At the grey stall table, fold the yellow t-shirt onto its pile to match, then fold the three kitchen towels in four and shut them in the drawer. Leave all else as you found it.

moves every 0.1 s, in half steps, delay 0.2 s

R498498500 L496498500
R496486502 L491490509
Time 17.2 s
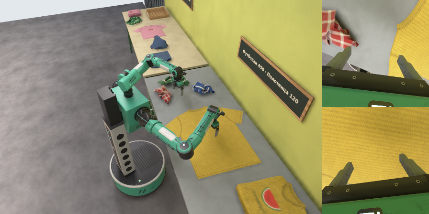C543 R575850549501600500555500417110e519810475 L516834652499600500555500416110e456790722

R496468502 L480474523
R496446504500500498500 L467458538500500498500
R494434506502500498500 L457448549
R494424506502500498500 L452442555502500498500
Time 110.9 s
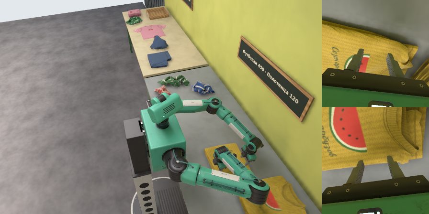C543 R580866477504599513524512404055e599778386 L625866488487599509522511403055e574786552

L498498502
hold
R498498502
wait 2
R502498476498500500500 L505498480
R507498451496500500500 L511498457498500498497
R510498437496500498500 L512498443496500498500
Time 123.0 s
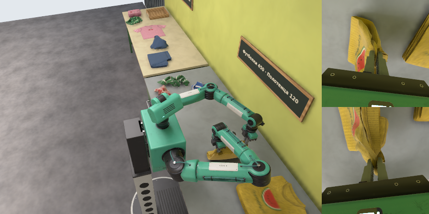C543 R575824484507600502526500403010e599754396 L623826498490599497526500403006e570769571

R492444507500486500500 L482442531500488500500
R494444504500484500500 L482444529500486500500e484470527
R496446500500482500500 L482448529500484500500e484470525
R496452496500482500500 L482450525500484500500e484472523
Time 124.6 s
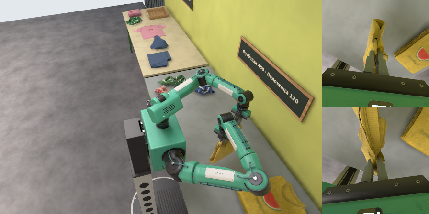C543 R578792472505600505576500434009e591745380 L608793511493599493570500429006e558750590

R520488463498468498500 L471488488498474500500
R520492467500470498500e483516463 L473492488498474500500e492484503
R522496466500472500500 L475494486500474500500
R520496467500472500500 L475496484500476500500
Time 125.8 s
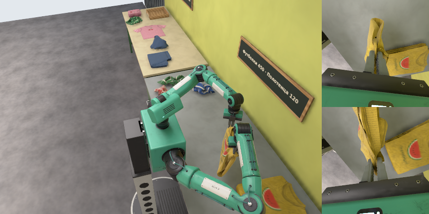C543 R592789451501600507600499492009e581757358 L594790500497599490597500474006e555742590

R517496479500478498500 L484498477500484500500
R513498487500482498500 L487498483500486500500
R509498491500488500500e496500494 L489498489498488500500
R504498496498494500500 L492498495
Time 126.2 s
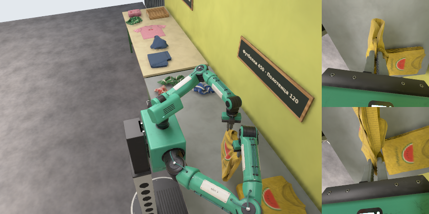C543 R596789445500600507600499509009e579760355 L590790494499599490599500488006e556740587

hold
R496498502500498500500
hold
hold
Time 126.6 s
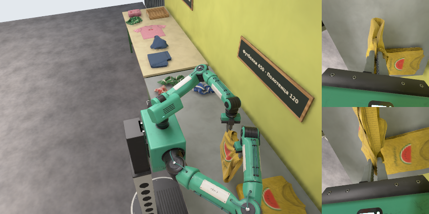C543 R598789444500600506599499512009e578760354 L589790493499599489600500492006e556739586

hold
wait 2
B500495500
B500484500
B500470500
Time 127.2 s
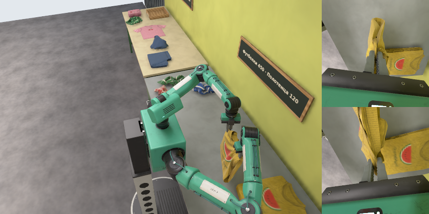C543 R597789444499600507599500513009e578760354 L589790493499599489600500492006e556739586

B500457500
B500447500
B500440500
B500436499
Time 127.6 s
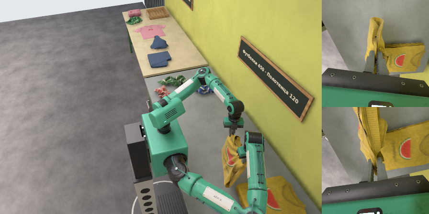C543 R601789432500600506599500513009e580760343 L593790481499599489600500492006e559739575

L498498502 B500435500
B500438500
B499443500
B499451499
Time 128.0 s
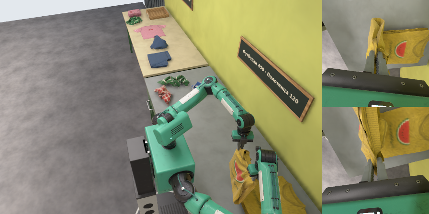C543 R607789405499600507599500513009e586760318 L599790454499599489600500492006e565739550

B500463500
B500476500
hold
hold
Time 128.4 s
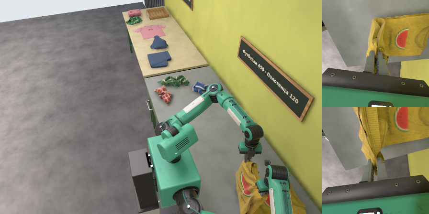C543 R611789386499600507599500513009e591760298 L603790435499599490600500492006e569739531

hold
hold
hold
hold
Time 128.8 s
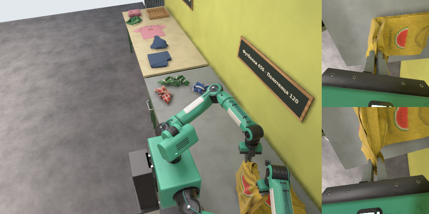C543 R611789387500600506599500513009e592760296 L603790436499599489600500492006e570739528

hold
hold
hold
hold
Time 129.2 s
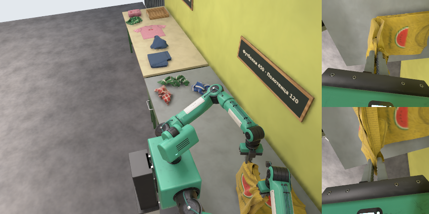C543 R611789386499600507599500513009e592760295 L604790435499599489600500492006e570739528

hold
hold
hold
hold
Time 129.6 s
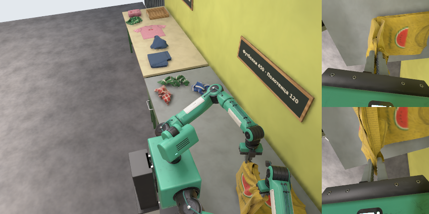C543 R611789386499600507599500513009e592760296 L604790435499599489600500492006e570739528

hold
hold
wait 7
R492508501 L490508501
R488520499 L486520497502498500500
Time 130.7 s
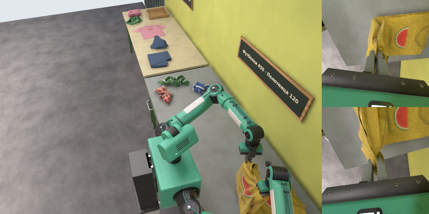C543 R611789386499600507599500513009e592760296 L604790435499599489600500492006e570739528

R486530497 L484530497
R486534497 L486534497500498498500
R490536499 L490536499
R494534500 L494534500500496500500
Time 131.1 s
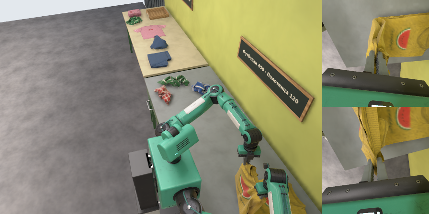C543 R610794385500600507599500513009e591762294 L601795434499599490600500492006e571740528

R502530502500498500500 L504530502
R512524501 L512524503
R528518504 L528520506500498500500
R543516509500498500500 L545518509500496500500
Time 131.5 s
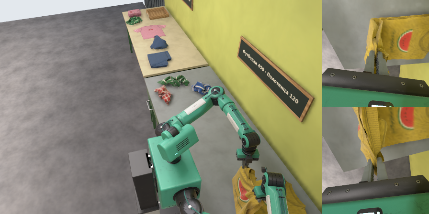C543 R610801385499600507599500513009e590765293 L602802434499599490600500494006e572743528

R557516512500496500500e520504523 L557516512500496500500
R567514513500496500500e522502525 L565514514500496498500
R569514513500496498500e522504525 L569514515500496498500
R567514513 L567514515500496498500
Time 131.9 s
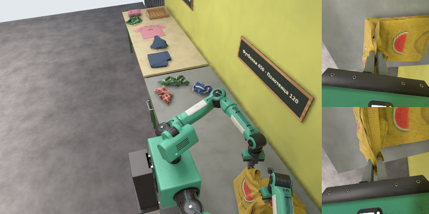C543 R620805387498600507599501515009e593767295 L612806435499599490600501496006e574747527

R561518512 L561516514500496500500e513516483
R555520512 L555520512500494500500
R551522511 L551522511
R547524511 L547524509500496498500
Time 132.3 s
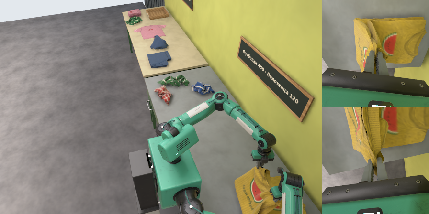C543 R634809389498600506599500516009e597768301 L626810438499599490600501499006e577751524

R547526511 L547526511500494498500
R545528511 L547530511500494498500
R543530509 L543530511500494498500
R541532509 L541532509
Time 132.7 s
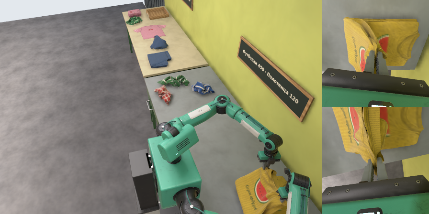C543 R645814391499600507599500516009e601770305 L637815440500599490600500503006e579755520

R539534507 L539532509500494500500e512522477
R535536508e514508523 L537534508500494500500
R533536508500498500500 L535538508500494500500
R533538508500498502500 L531540510500496502500
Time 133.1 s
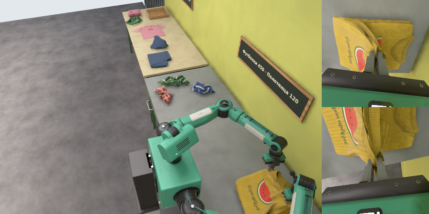C543 R654822392498600507599500516009e604774310 L646823441500599490600501506006e582760516

R531542508500500504500 L529544508500496504500
R528546506500500504500 L529546508498494504500
R526546506498500502500 L526548506
R526548506498498502500 L526546506500496502500
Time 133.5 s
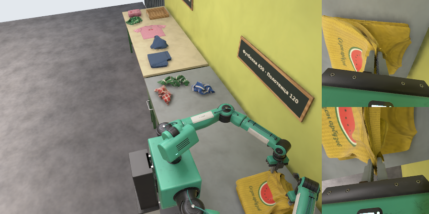C543 R661831393496600507599503516009e607776314 L653832442498599490600503509006e584766511

R524546506 L524546506500496502500e510530465
R522548506500500502500 L522548506500494502500
R522548504e510520527 L522548506
R520546507 L522546506500496498500
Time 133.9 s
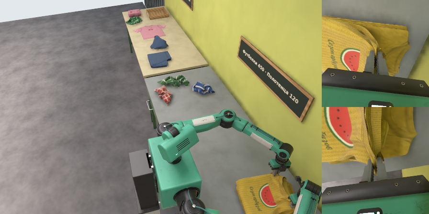C543 R667841394494600506598505517009e609781319 L659842443496599489599505512006e586773506

R520546505 L520548507
R519548507 L516550505500496500500
R516544505 L516544505
R512538505 L512538503
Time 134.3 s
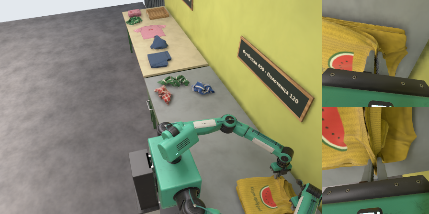C543 R672852395493600506598506517009e611786324 L664853444496599489599505514006e588779501

R508528503 L508528503500498498500
R506518502 L504520504
R502510502 L502510504
hold
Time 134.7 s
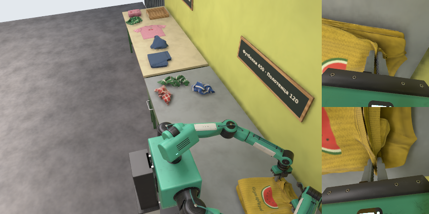C543 R675859396493600506598506517009e612790328 L667860445496599489599506516006e588786495

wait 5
L496500502
R496502502 L496502502
hold
R498500502
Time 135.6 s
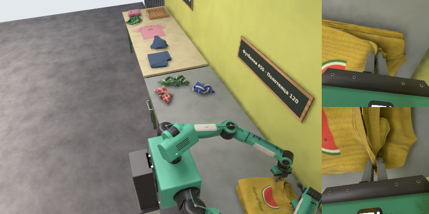C543 R675860396493600506598505517009e612791329 L667861445496599489599505516006e588787494

R498500502500500500510 L498500500500500500507
R500500502500500500506 L500500500
R502500502 L502500502500500500505
R502498502500500498503 L502498502
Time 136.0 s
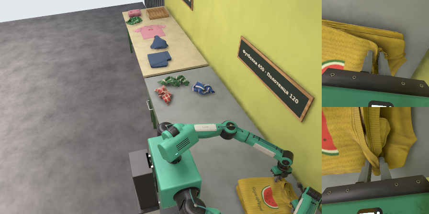C543 R675861396493600506598505517019e612791329 L667862445496599489599506516013e588787494

R504500502500500498510 L502498502500500500505
R504500502 L502498502
R504500504500500500505 L502500502500500498505
R504500502 L502502504
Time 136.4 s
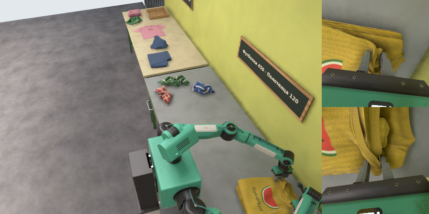C543 R677861396494600506598505517026e612791329 L669862445496599489599506516024e588788492

R504500502500500500506 L502500504500500500505
R504500504 L502500502
R504502504498500500505 L502500502500500500505
R504500502 L502500502
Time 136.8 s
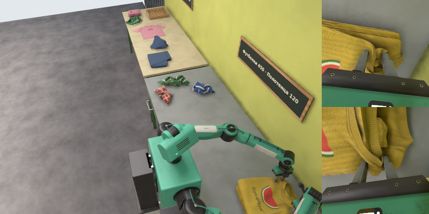C543 R678861396494600506598505517037e613791331 L670862445496599488599506516034e588788491

R504500502500500498505 L502500502500500500504
R504500502 L502502502
R504502502500500500506 L502502502500500498505
R504502504 L502500502
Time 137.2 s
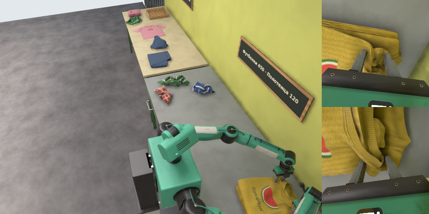C543 R679861397494600506598505517047e613792332 L671863445496599488599506516043e588789488

R504502504500500500505 L502500504500500500505
R504500502 L502502502
R504500502 L500502500
R502502502500500498500 L498500502
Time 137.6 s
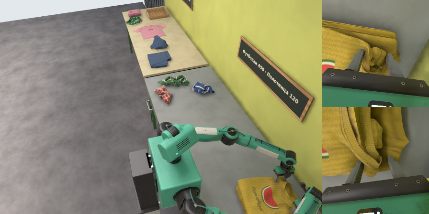C543 R681862397493600506598506517058e614792334 L672863445496599488599506516053e588790485

hold
hold
R498500502
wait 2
R498488502 L496486502500500498500
R498474502 L496470502
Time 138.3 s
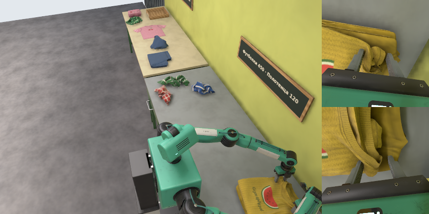C543 R681862397493600506598506517058e614792335 L673863445496599489599506516053e588791482

R498456502500500496500 L494452502502500496500
R496444500 L492442501502500496500
R492438499502500496500 L490434503502500496500
R492440497502500494500 L488436503502500496500
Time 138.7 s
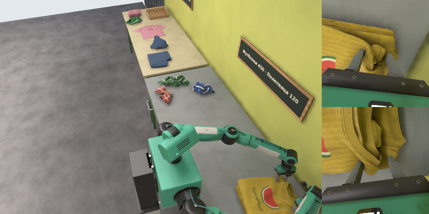C543 R681858397494600506598505517058e614790334 L673859445497599489599505516053e589787486

R490442495 L486436503504500496500
R490444495500500496500e497472486 L486440503504498496500e501460518
R492454497 L486454503504498498500
R492470497502500498500 L488468505504500498500
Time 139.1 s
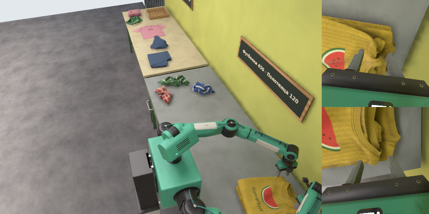C543 R680846396498600506599501517058e613785329 L672846446500600491599501516053e589779494

R494486498 L492484503
hold
hold
hold
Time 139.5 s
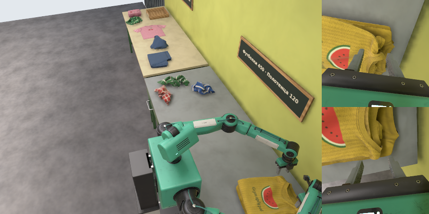C543 R679839395499600507599499517058e612782326 L670839446502600494599499516053e588773497

hold
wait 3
L494498502
hold
L496496502
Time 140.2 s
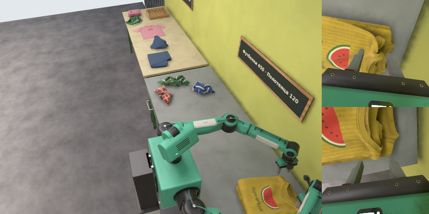C543 R679839395499600507599500517058e612782326 L670839446502600494599499516053e588773497

hold
R492500503500502498491 L492502499498498500491
R482508503500504496500 L484512495498494498500
R468520504500508496479 L476526494498490494474
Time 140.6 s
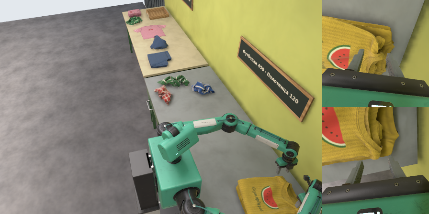C543 R679839395499600507599499517058e612782326 L670839446502600494599499516053e588773497

R458530505502512494500 L469536492497486492500
R454538505502514494485 L467544490497486492488
R458542505504514494500 L471548490497488492500e495516520
R464548504502512494495 L478552494498490494496
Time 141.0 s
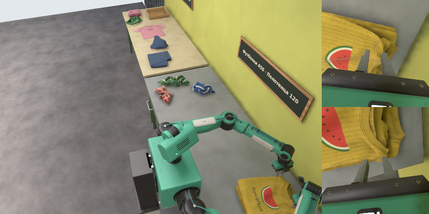C543 R673844396504600508599495510022e610784322 L665845445506600492597496524017e587775503

R472552504502508494500 L484554495500494496500
R480548503 L490548499500496498500
R488536501500502498500e500514504 L494536500500498498500
R494520502e502504506 L496518502
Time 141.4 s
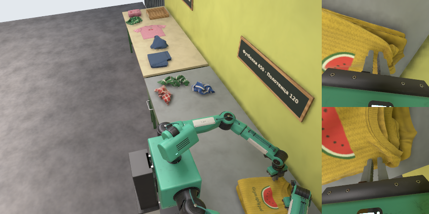C543 R667855397509599509600491502011e607788317 L661856443510599492595492530010e586778507

R496506502500500500497
L496500502500500500497
R498496500500500500504
L498498500500500500505
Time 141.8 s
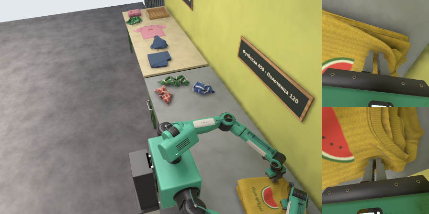C543 R666859397509599508600491502006e607790317 L661860443511599492595492531010e586781507

hold
hold
R496498502
hold
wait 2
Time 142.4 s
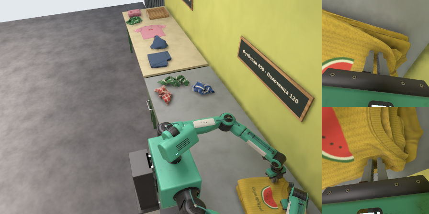C543 R666859397509599508600491502009e607790317 L661860443511599492595492531009e586781507

hold
R498498502500500500495 L496500500500500500495
R498500502500500500495
R498502502 L498502500
R498504500 L498504502
R498504500 L498504502
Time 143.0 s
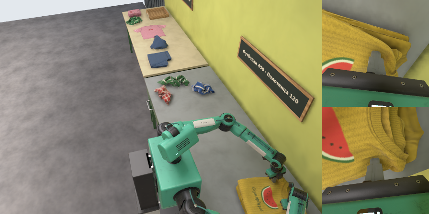C543 R666859397509599509600491502000e607790317 L661860443511599492595492531000e586782507

R498504502 L498504502
R498504502 L498502500
R498504502 L498502500
R498504502 L498502500
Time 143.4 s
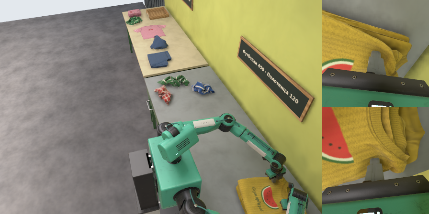C543 R666860397509599509600491502000e607791317 L661862443511599492595492531000e586782506

L498504500
R498502500 L498504500
hold
R498502500
